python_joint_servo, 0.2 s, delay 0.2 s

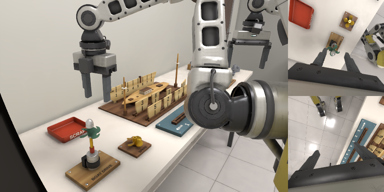R joints 126 8 -95 77 125 -98 70, 403 17 1093, 0 0 -100, 0 100 0, 110. L joints 153 -2 94 114 29 69 -118, 163 506 1044, 0 0 -100, -36 -93 0, 56. Torso joints 321. Base. Camera -372 328 1265, 92 7 -38, 9 -100 1
right.servo_j([2.202, 0.140, -1.655, 1.344, 2.180, -1.716, 1.222])
right.gripper.move(0.110)
left.servo_j([2.675, -0.034, 1.639, 1.987, 0.507, 1.204, -2.062])
left.gripper.move(0.056)
torso.move(0.321)
base.move(0.000, 0.000, 0.000)

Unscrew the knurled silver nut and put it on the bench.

right.servo_j([2.202, 0.139, -1.655, 1.342, 2.180, -1.717, 1.221])
left.servo_j([2.850, 0.047, 1.687, 1.998, 0.322, 1.089, -2.753])
left.gripper.move(0.052)
